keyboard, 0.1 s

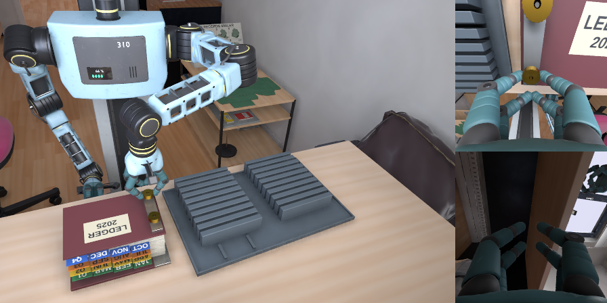R -386 816 772, 38 -13 -91, 8 -98 18, 16, tips 19 -16 131, 19 17 131, -19 16 131, -19 -16 131. L -171 581 623, -6 99 12, -91 0 -42, 19, tips 19 18 131, 19 -18 131, -19 -5 127, -19 7 127. Base. Camera 1438, 4 59 81, 100 -6 0

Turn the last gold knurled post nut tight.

L> d4 e11 x15
